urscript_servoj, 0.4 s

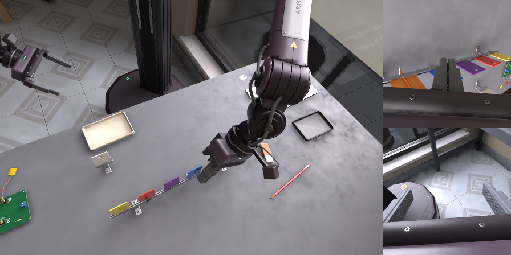R joints 68 34 -123 73 -14 47 -147, 410 -52 807, -30 80 -52, 93 36 1, 110. L joints 49 71 -70 64 -40 21 -46, 556 504 880, 49 -32 -81, 61 -55 58, 1. Torso joints 801. Camera 749 499 1410, -50 -12 -86, -38 92 9
servoj([1.1915, 0.5880, -2.1455, 1.2758, -0.2436, 0.8259, -2.5729]) # right
rq_move(0) # right
servoj([0.8545, 1.2414, -1.2282, 1.1095, -0.6915, 0.3716, -0.8021]) # left
rq_move(252) # left
set_torso([0.801])

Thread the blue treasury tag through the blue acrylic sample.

servoj([1.1913, 0.5878, -2.1456, 1.2744, -0.2435, 0.8270, -2.5730]) # right
servoj([0.8138, 1.2856, -1.2286, 1.1044, -0.6375, 0.3978, -0.8345]) # left
rq_move(254) # left
